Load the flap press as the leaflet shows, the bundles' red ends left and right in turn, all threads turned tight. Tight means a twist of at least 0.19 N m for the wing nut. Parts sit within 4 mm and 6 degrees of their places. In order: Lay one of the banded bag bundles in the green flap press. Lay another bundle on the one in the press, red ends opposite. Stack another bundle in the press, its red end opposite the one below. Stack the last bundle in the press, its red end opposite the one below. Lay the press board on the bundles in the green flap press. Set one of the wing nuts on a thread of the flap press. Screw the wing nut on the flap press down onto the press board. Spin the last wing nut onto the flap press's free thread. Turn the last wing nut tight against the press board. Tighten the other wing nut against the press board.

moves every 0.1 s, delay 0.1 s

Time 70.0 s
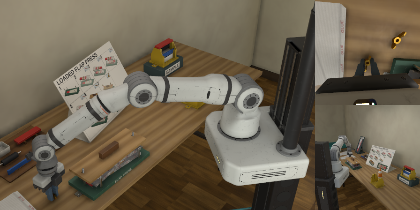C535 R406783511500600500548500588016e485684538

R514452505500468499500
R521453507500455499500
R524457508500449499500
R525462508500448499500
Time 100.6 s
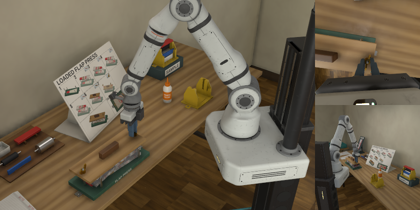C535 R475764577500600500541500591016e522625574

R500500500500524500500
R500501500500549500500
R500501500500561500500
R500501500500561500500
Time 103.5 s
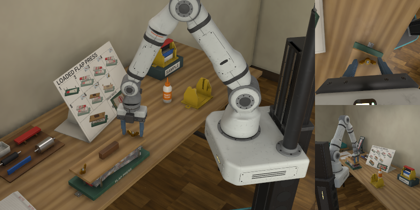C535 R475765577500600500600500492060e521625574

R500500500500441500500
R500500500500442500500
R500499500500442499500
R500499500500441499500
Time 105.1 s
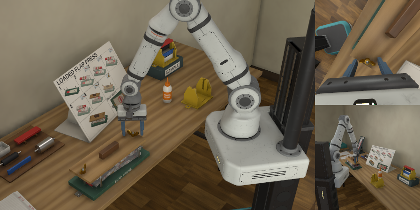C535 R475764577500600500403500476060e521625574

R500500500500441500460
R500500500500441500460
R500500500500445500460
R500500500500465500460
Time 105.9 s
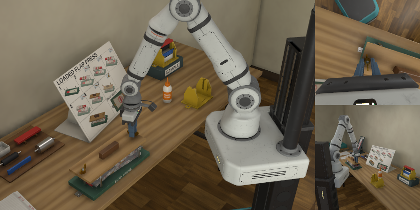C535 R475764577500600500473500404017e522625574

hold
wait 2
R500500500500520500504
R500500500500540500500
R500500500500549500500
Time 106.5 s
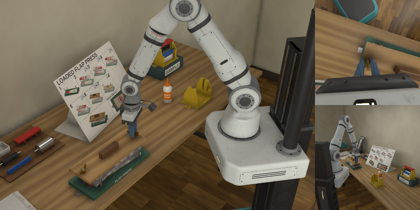C535 R475764577500600500456500410017e522625574

R500500500500548500500
R500500500500548500500
R500500500500546500500
R500500500500530500500
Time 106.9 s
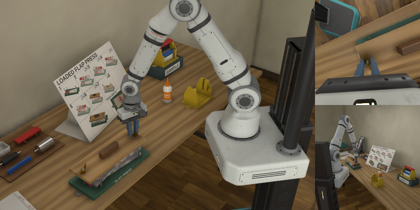C535 R475764577500600500413500452017e522625574

hold
hold
hold
R500500500500517500500
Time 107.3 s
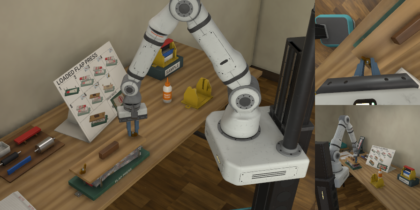C535 R475764577500600500403500474018e522625574

R500500500500530500500
R500500500500526500504
R500500500500514500504
R500500500500508500504
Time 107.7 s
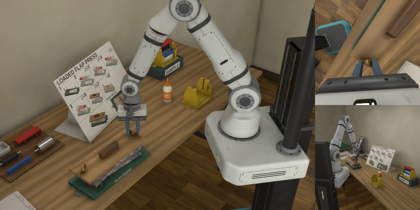C535 R475764577500600500400500497026e521625574

hold
R500500500500505500504
hold
hold
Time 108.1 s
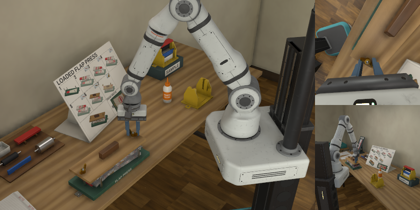C535 R475765577500600500400500500028e521625574

R500500500500494500500
R500500500500486500500
R500500500500488500500
R500500500500495500504
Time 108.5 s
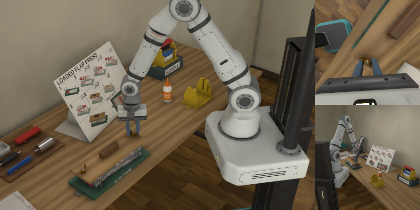C535 R475765577500600500401500487023e521626574

R500500500500499500504
hold
hold
R500500500500501500504
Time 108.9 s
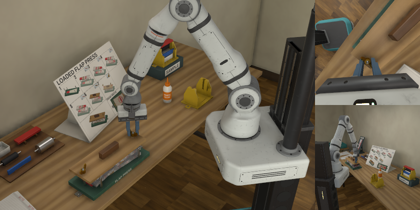C535 R475765577500600500401500486022e521626574

hold
R500500500500501500504
hold
R500500500500501500504
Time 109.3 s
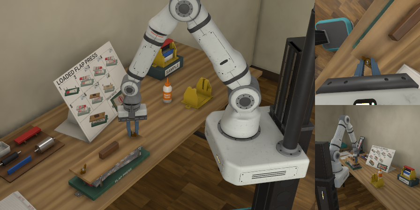C535 R475765577500600500401500486018e521626574

R500501500500498500500
R500502500500492500500
R500503500500488500504
R500503500500486500500
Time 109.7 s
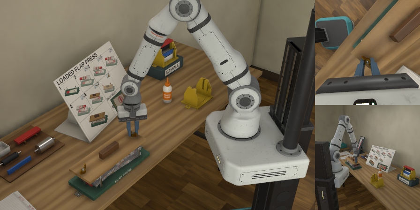C535 R475765577500600500402500479017e521626574

R500502500500489500500
R500501500500494500504
R500501500500511500500
R500501500500536500500
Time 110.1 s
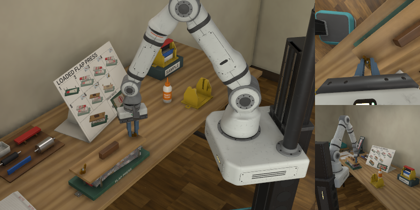C535 R475765577500600500405500468016e521626574

R500501500500541500500
R500501500500524500500
hold
hold
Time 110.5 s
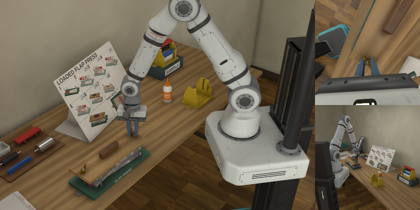C535 R475765577500600500400500510016e521626574

R500501500500523500500
R500502500500547500500
R500502500500558500500
R500502500500555500500
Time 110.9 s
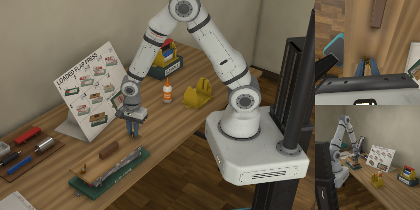C535 R475765577500600500413500549016e521626574

R500502500500536500500
hold
R500501500500503500500
hold
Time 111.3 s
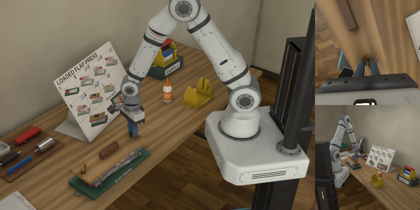C535 R475765577500600500441500581016e521626574

hold
R500501500500523500500
R500502500500546500500
R500502500500558500500
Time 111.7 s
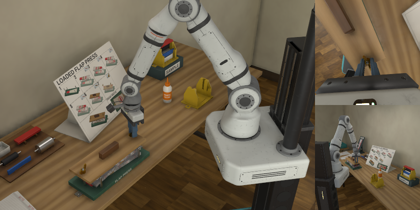C535 R475765577500600500468500595016e521626574

R500502500500555500500
R500502500500536500500
hold
R500501500500503500500
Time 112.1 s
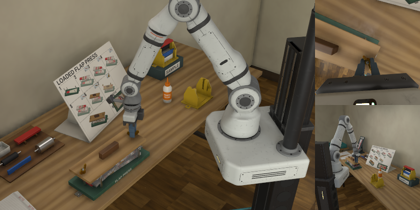C535 R475765577500600500520500598016e521626574

hold
hold
R500501500500523500500
R500502500500546500500
R500502500500558500500
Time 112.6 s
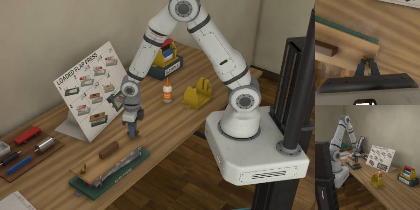C535 R475765577500600500540500592016e521626574

R500502500500555500500
R500502500500536500500
hold
R500501500500503500500
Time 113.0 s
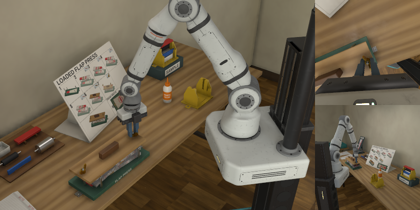C535 R475765577500600500586500552017e521626574

hold
R500501500500505500500
R500501500500524500500
R500501500500541500500
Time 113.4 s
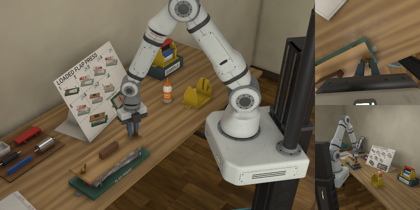C535 R475765577500600500589500546017e521626574

R500501500500533500504
R500501500500517500504
R500501500500508500504
hold
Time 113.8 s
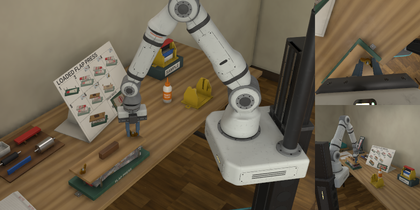C535 R475765577500600500599500517026e521626574

R500501500500505500504
hold
hold
R500501500500505500523
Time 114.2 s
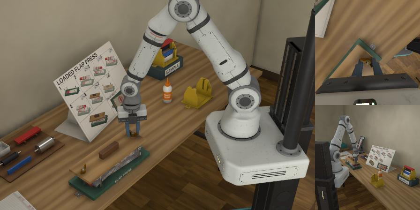C535 R475765577500600500599500515027e521626574

hold
hold
hold
hold
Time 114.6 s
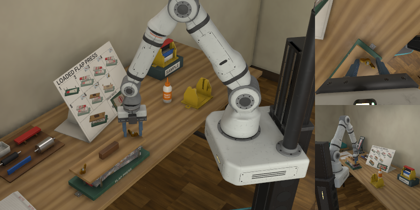C535 R475766577500600500599500511050e520626574

hold
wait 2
R500490500
R499481499500498500500
R495474493500488500500
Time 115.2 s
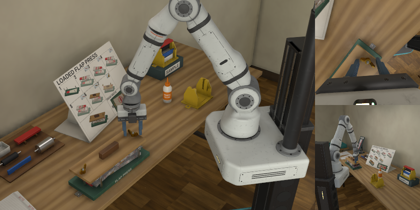C535 R475763577500600500599500511050e521626574

R489475486500476500500
R481484477500461500500
R476495470500449500500
R473501467500443500500
